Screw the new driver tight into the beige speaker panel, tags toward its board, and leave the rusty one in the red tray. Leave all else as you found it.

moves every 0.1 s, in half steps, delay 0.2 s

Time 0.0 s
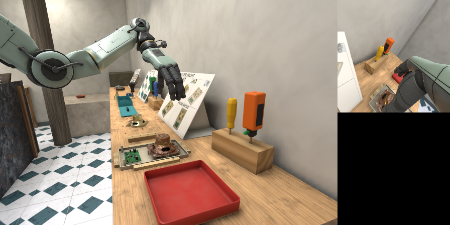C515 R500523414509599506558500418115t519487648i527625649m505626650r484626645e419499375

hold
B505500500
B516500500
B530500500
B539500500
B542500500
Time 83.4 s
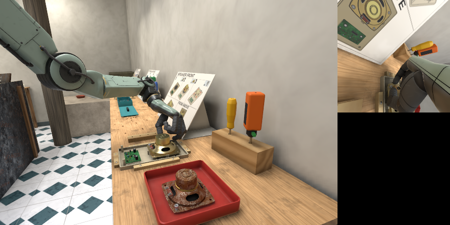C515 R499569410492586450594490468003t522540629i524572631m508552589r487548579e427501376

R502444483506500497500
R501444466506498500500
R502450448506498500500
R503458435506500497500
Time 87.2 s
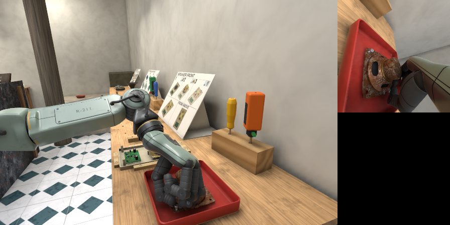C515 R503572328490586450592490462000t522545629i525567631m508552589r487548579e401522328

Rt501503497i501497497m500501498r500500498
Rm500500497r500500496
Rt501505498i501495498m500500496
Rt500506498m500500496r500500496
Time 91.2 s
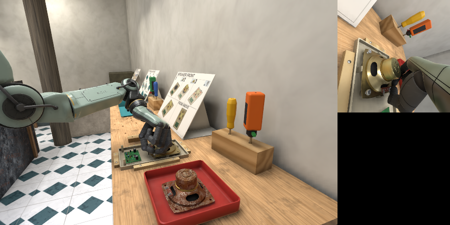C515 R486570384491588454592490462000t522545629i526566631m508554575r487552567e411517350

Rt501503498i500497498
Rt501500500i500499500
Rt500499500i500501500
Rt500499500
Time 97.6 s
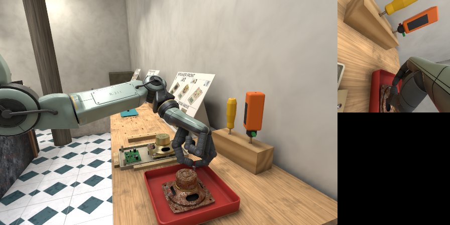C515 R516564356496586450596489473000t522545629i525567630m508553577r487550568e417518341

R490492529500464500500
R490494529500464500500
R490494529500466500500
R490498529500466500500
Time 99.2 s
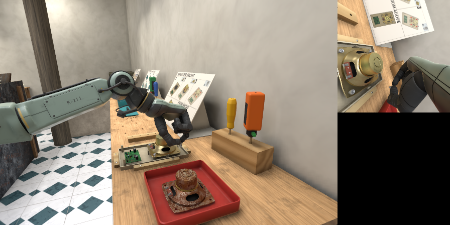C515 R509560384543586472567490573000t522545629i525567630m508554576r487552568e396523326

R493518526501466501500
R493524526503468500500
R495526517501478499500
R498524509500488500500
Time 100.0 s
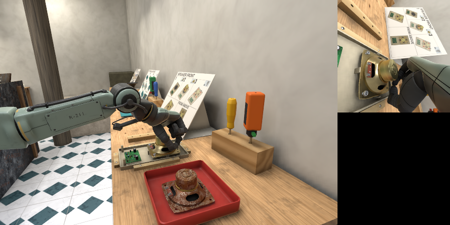C515 R507568392550586489538490592000t522545629i525567630m508554576r487552568e396523326

R499504499
R500510497501500501500
R501512499
R500508500
R500504500
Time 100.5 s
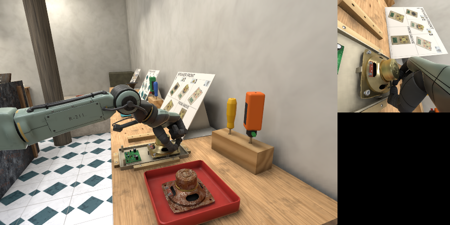C515 R507569392550586489538489592000t522545629i525567630m508554576r487552568e396523326

hold
R500500500
hold
Rt500504498i500496498
Rt500501499i500499499
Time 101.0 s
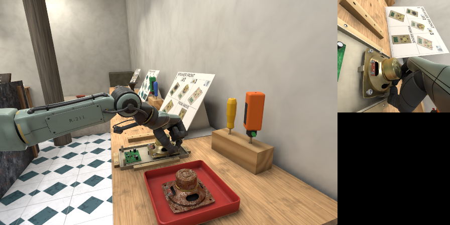C515 R507570392549586490538489592000t522545629i525567630m508554576r487552568e396523326

Rt500499500i500501500
hold
Rt500499500i500502500
Rt500496500i499505500m500499505r500498504
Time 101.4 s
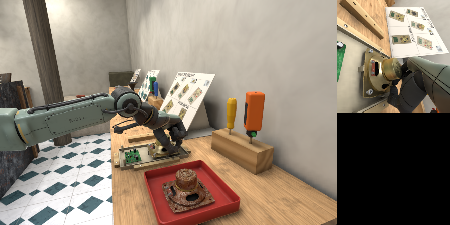C515 R507570392549586490538489592000t522544628i525567630m508554576r487552568e396523326

Rm500500507r500497507
Rm500500507r500497508
Rm500501505r500499507
Rr500500505
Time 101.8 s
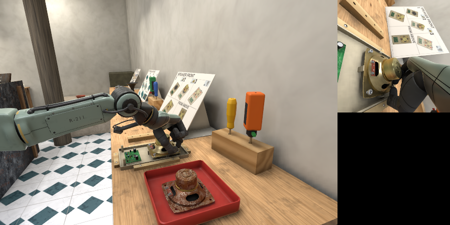C515 R507570392549586490538489592003t522541628i524572630m508554581r487549573e396523326

Rm500500503r500500503
hold
Rm500500502
Rm500500502
R500492500
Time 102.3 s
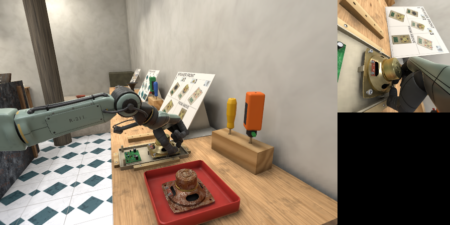C515 R507570392549586490538489592004t522540628i524572630m508554586r487549579e396523326

R500484500m500499502
R500474500
R500468500r500500501
R500470500
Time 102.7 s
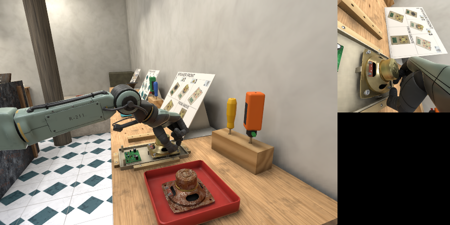C515 R507568392549586490538489592003t522540628i524572630m508553589r487549579e396523326

R500480500
R500490500
hold
hold
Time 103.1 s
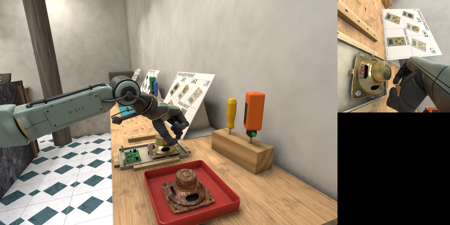C515 R507562392550586490538489592003t522540628i524572630m508553589r487549580e397523326

hold
Rt500499502i500502503m500500502
Rt500492510i498512513m499501514r500499505
Rt500472519i497530519m498511537r499501528
Rt501460518i501543515m497545554r497532559
Rt500461509i503534505m498569543r497565558
Rt497473500i503518499m499559521r499566534
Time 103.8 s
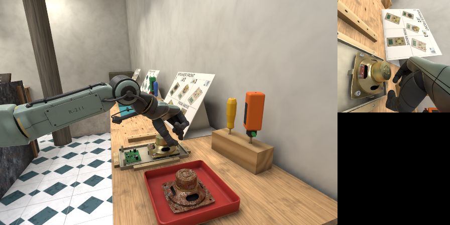C515 R507562392549586490538489592035t522522644i521595648m507557617r486547599e397523326

Ri504508498m500531503r500542507
Ri503505499m500510499r500520498
Rr500512498
R501496499t500506501i501495501m500497500r500501499
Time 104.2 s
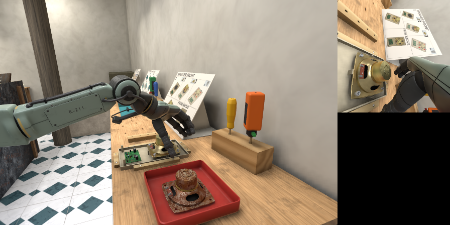C515 R507562392549586490538489592115t520489648i525622650m505623650r484615647e397523326

R503486497499498499500t500509501i500490501m500493500r500493499
R510472495500496497500t500512500i500489500m500490500r500489500
R524456489501490493500t499511500i500490500m500490500r500490500
R537446480501484487500t499510500i500490500m500489500r500490500
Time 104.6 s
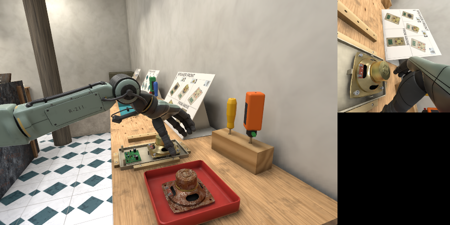C515 R507561392550586490538489592108t520493649i527619650m505622650r484620646e397523326

R551440474503478481500t500510500i500490500m500489500r500489500
R560442470503476479500t500511500i500490500m500489500r500489500
R565446467503476479500t500504500i500496500m500495500r500495500
R569450466506474478500t500504500i500496500m500495500r500496500
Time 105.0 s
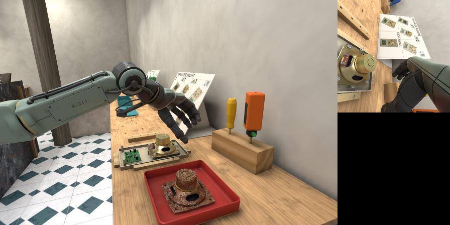C515 R515549388559581497525485596081t519506649i527605650m505608650r484607645e401522327

R572456466508474480500t501500500i500499500m500499500
R576464467509476481500t500505500i500497500m500499500
R576480470508480483500t500501500i500499500m500498500
R567494477505486488500t500502500i500499500m500499500
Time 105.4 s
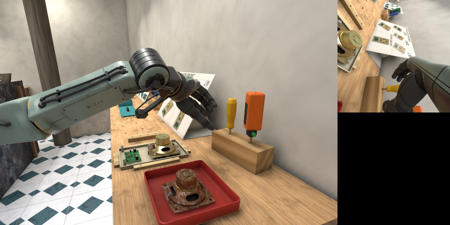C515 R531537382570570514503478598068t520513649i527599650m505601650r484600646e412521327

R548506487503494494500t500499500m500498500
R525510493
R508506497
hold
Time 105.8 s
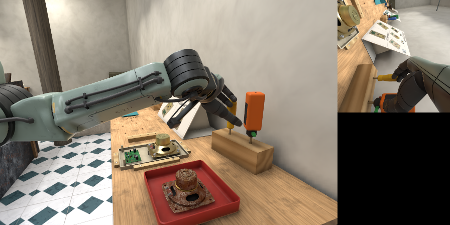C515 R545535377574563525489474596065t520515649i527598650m505600650r484599646e425517326

hold
R507508498501502499500
R517516496501504499500
R522520496500504500500
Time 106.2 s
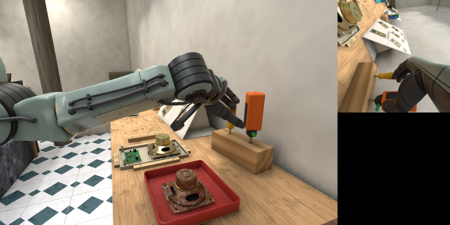C515 R547536377574563525490474596065t520514649i527598650m505599650r484599646e426517326

R527522495500504500500
R529526494
R528526496
R524520497
